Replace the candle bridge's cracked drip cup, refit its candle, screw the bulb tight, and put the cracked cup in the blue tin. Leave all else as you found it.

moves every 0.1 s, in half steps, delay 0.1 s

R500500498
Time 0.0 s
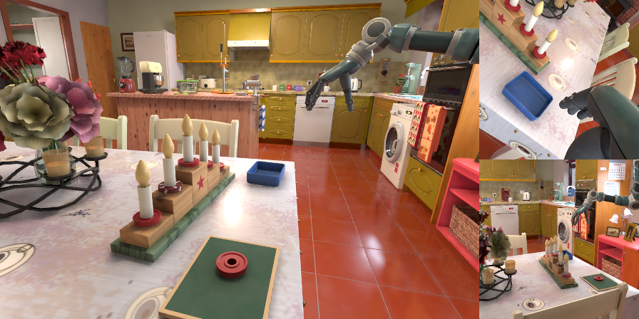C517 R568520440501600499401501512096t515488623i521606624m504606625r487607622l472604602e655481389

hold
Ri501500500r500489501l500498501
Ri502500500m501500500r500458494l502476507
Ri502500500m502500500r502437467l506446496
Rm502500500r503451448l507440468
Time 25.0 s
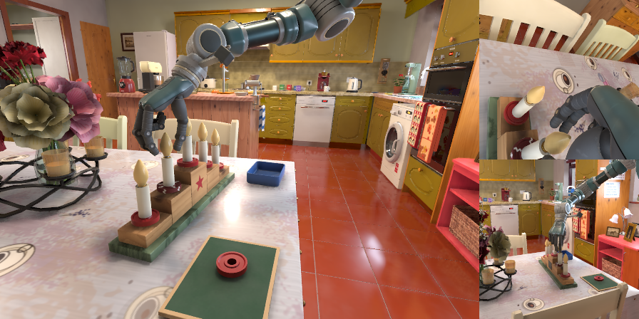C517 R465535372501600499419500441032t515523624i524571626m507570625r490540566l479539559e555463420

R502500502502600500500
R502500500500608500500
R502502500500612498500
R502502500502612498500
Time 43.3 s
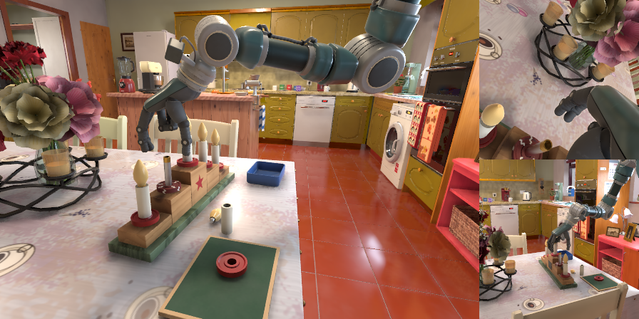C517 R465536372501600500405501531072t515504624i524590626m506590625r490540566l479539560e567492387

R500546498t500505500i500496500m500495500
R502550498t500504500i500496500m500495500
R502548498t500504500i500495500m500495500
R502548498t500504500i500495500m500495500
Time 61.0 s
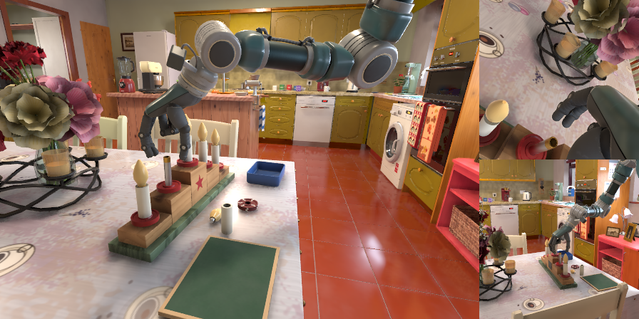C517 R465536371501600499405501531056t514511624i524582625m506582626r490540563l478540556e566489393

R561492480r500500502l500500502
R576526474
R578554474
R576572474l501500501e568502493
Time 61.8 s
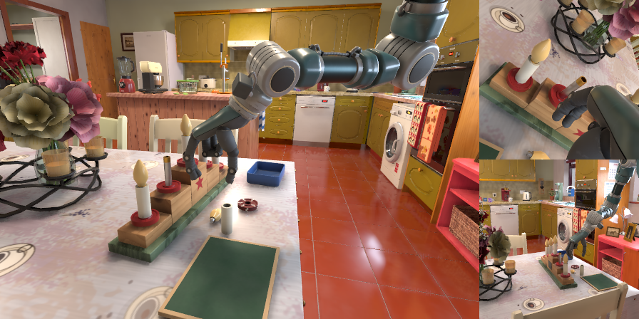C517 R490548363501600499405501531056t514511624i524582625m506582626r490540566l479540559e588490392

R525530490
R512512495
R504504498
hold
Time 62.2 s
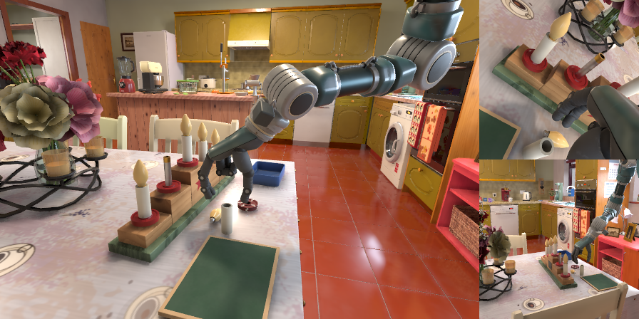C517 R496556361501600499405501531056t514511624i524582625m506582626r490540566l479540559e593490390

hold
hold
hold
R500498500
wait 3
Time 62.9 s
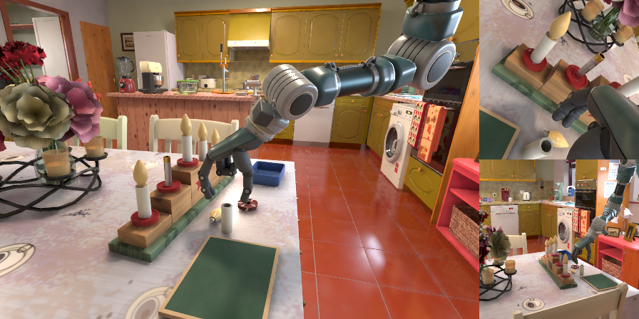C517 R496556362501600499405501531056t514511624i524582625m506582626r490540566l479540559e592490390

R500506498t501505500i499495500m500495500
R500516498
R500530498t500505500i500495500m500495500
R500536498t500504500i500495500m500494500
R502532498t500504500i500495500m500495500
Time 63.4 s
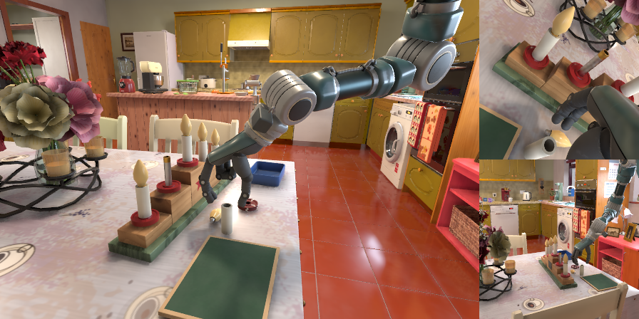C517 R496559362501600499405501531046t515516624i524577625m506577626r490540566l479540559e592491389

R502522498t500504500i500495500m500494500
R502512498t500504500i500495500m500494500
Rt500504500i500495500m500494500
Rt500504500i500495500m500494500
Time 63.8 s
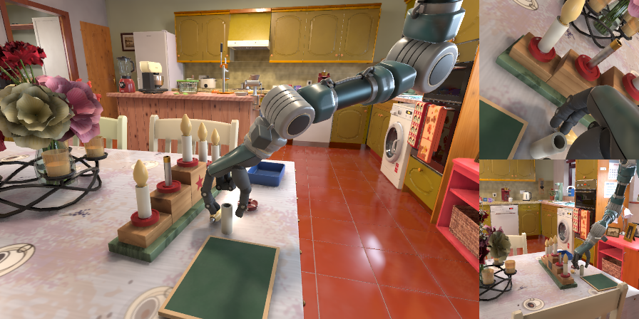C517 R496564362501600499405501531035t515520624i524570625m506570626r490540566l479540559e592492387

Rt500504500i500495500m500494500
Rt500505500i500495500m500494500
Rt500505500i500495500m500494500
Rt500505500i500495500m500494500
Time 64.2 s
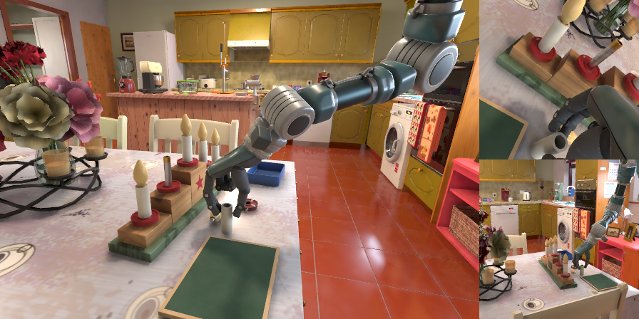C517 R496564362501600499405501531023t515525624i524564625m506562626r490540566l479540559e592492387

Rt499500500i500495500m500497500
Ri500495500m500500499
Rt500503500i500498500m500498499
Rt501510498i500498499m500495498r500500499
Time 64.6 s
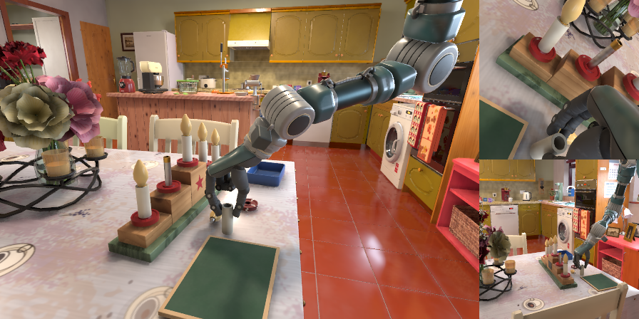C517 R496564362501600499405501531018t515526625i524559626m506559626r490540566l479540559e592492387

Rt502514496i499497498m500493497r500500497l500500498
Ri499496498
R502494498t501512497i499495498r500500497l501500497
R500484498m500493497r500500497
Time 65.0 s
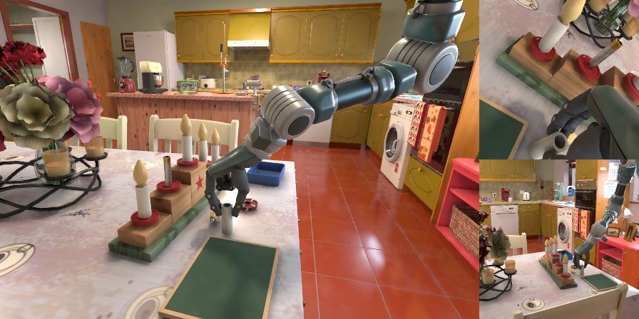C517 R496564362501600499405501531015t515528624i524559625m506558626r490540564l479540557e592492387

R500458500r500500497l501501498
R496432500r500500497l500500498
R478410506r500500497l500500498e482486531
R459400511t501513497i499494498l500500498e462488533
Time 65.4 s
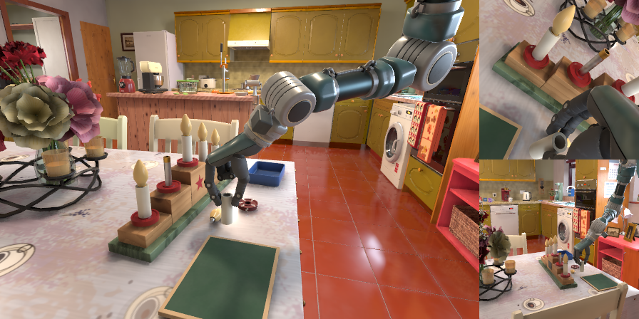C517 R495556362501600499405501531015t515528624i524559625m507558626r490540561l479540555e592491389

R445398516t501514497m499492497r500501497l500501498e446490530
R439402516i498494498l500501498e440494524
R433404519t501514496e431494519
R429412519r499501499l500501499e425492515
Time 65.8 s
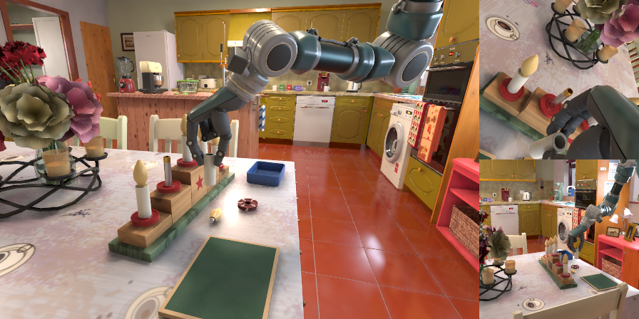C517 R487539365501600499405501531015t515528625i524559625m506558626r490541558l479541552e583489395

R423442522
R419474524t501515496i499493498m500492496r500502499
R435498519
R459508511m500491496
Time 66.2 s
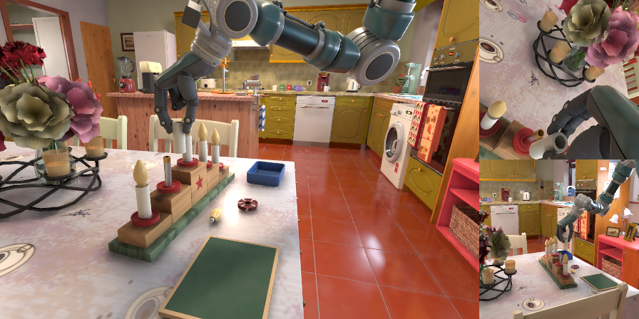C517 R469524370501600499405501531015t515529624i524559625m506558626r490542556l478542551e567488396

R484508503
hold
R502500498
hold
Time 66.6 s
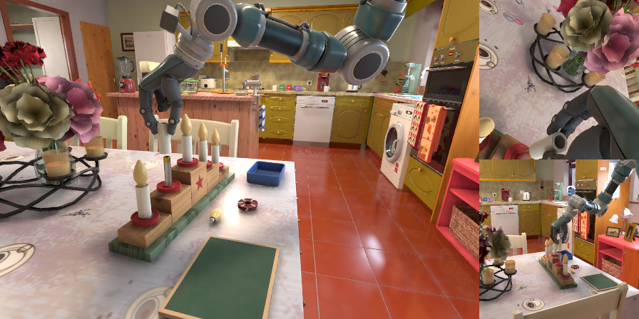C517 R464525372501600499405501531015t515528624i524559625m506558626r490543556l478542551e563488395

hold
R502504498
R504508498
R506510498
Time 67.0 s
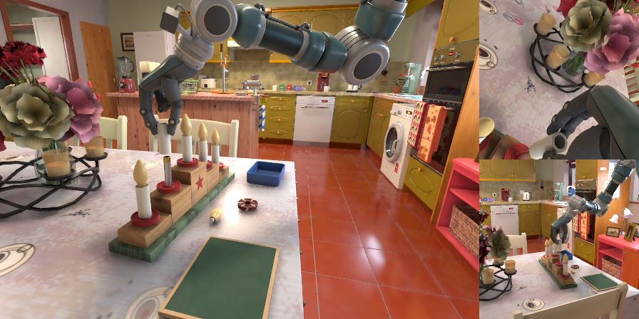C517 R463526372501600499405501531015t515528624i524559625m506558626r490543556l478542551e563488395

R504510498
R502510498
R502508498
R502504498
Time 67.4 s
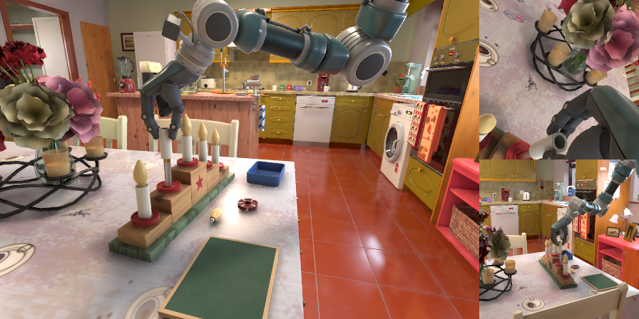C517 R464528372501600499405501531015t515528624i524559625m506558626r490543556l478542551e564488395

hold
hold
hold
R502510498
R504522496
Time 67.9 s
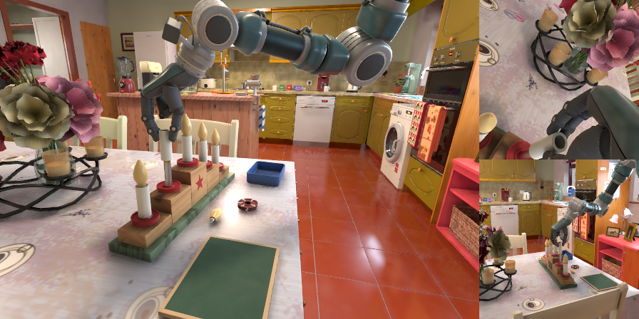C517 R464529372501600499405501531015t515528624i524559625m506558626r490543556l478542551e564488395

R504536496
R504542496
R504544496
R504540496
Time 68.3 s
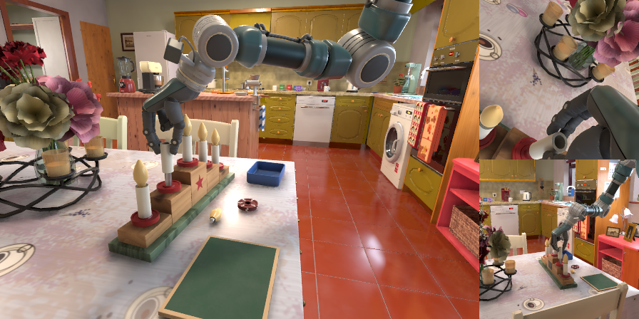C517 R464537372501600499405501531015t515528624i524559625m506558626r490543556l478542551e565489393

R504532498
R502524498
R502512498
hold
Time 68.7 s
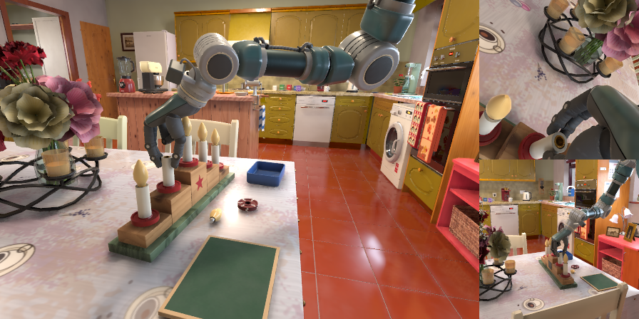C517 R464543372501600499405501531015t515528624i524559625m506558626r490543556l478542551e566490391

hold
R502502498t501511497i499495498m499493497
R502502498500502500500t500504499i500498499m500498499
Rt500499500i500501500m500501500
Rt500499500i500502500m500502500
R504500498500502500500t500499500i500502500m500502500
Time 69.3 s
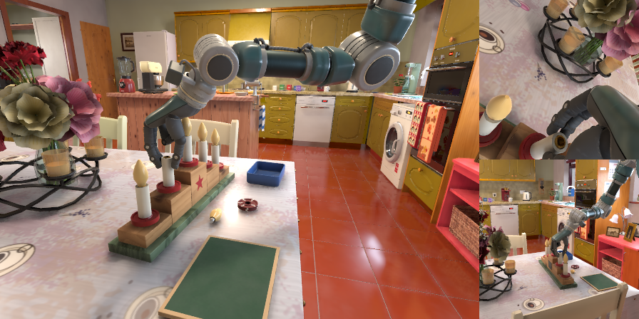C517 R464543372500600499405501532017t515527625i524559625m506559626r490543556l478542551e566490391

R502496498t500498500i500503500m500502500
R502478498500500500500t500495500i500507500m500507500r500499501l500499501
R502456498502496500500t500492500i500511500m500513500r500499502
R504434498t500495500m500510500r500498506l500498505
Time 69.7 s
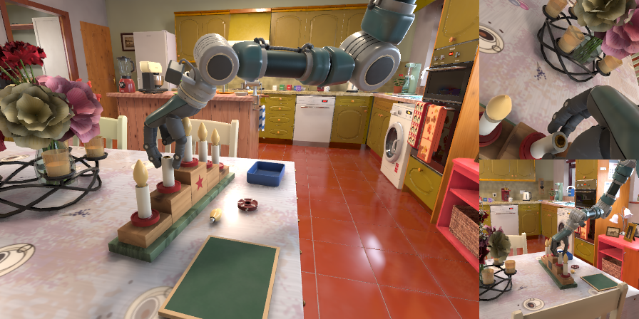C517 R465542372501600499405501533023t515525625i524563625m506563626r490543556l478542551e566491391

R508424497498498500500t500499500r500499504l500499503e494484527
R518438495490498505500r500498504l501499505
R530462494481498509500r500498503l501499504
R545486491473496514500t500501500r500499503l501499504
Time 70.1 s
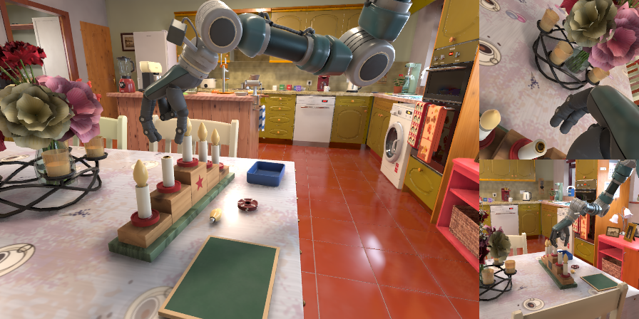C517 R466529371499600497405500531037t515520625i524572625m506572626r490540561l478540556e567488396

R553498490467496518500l500500502
R557512490465494521500r500500502
R556528494465496521500r500501501
R548556505469496518500r500501501
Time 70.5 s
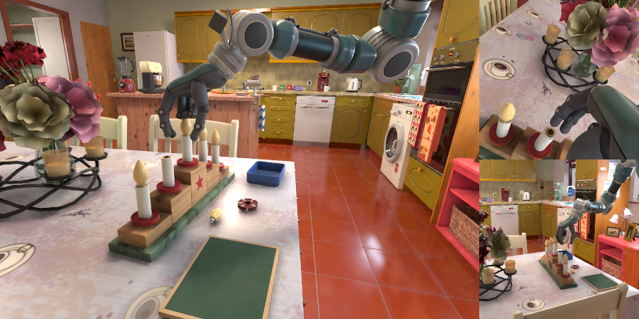C517 R474527369490597479404496529036t515521625i524572625m506572626r490539564l479539559e583486400

R543584513471496516500
R539602517473496516500
R537608519475496516500
R533604520477498516500
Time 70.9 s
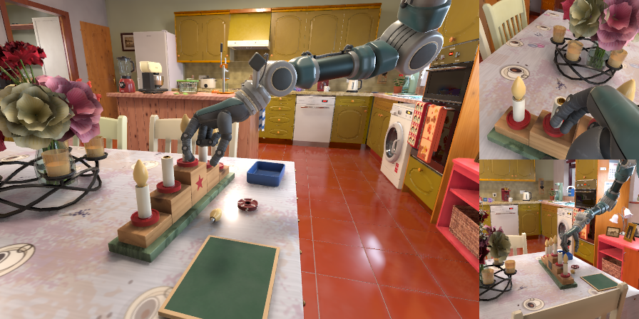C517 R484542370478587456404490527036t515521625i524572625m506572626r491540566l479539559e595481404

R529594520479498516500
R523570516485500511500
R517542513490500507500
R510518499
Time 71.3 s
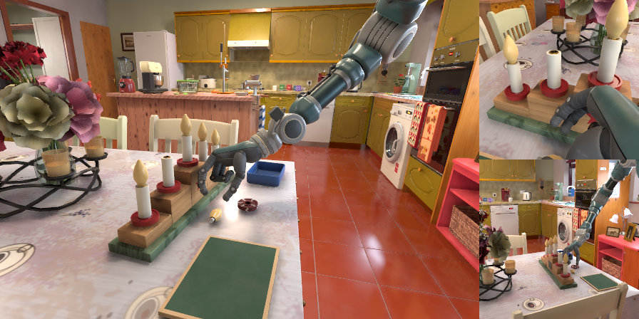C517 R490560374471578444405485528036t515521625i524572625m506572626r491540566l479539559e585475413

R506504498498498502500
hold
hold
R496512494500498500500
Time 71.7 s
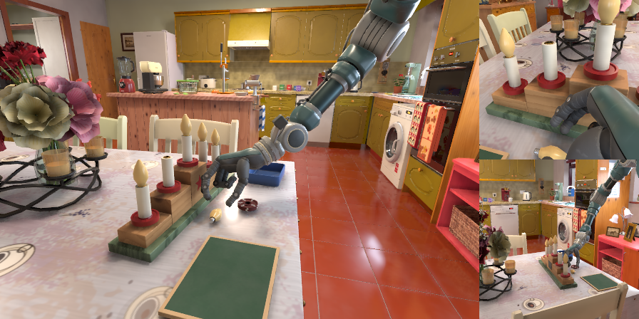C517 R491564375469575442406483528036t515521625i524572625m506572626r491540566l479539559e582474414

R494524494500494500500
R491532493
R494532494500496500500
R497530492
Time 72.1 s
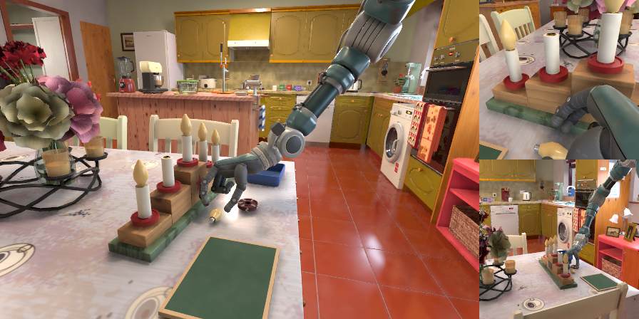C517 R490568374471575441405483526036t515521625i524572625m506572626r491540566l479539559e577475413

R500522494
R502514496
hold
Rm500501500
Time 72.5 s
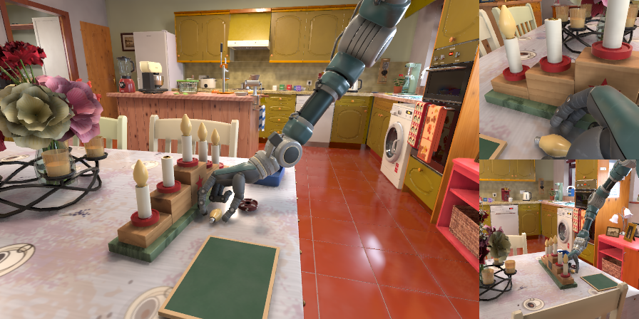C517 R490572374471575440405483525035t516522625i524572625m506572625r491540566l479539559e574478411

Rt498499500
Rt498502500i500498500m500497500
Rt498505500i500495500m500495500
Rm500495500
Rt498505500i500495500m500495500
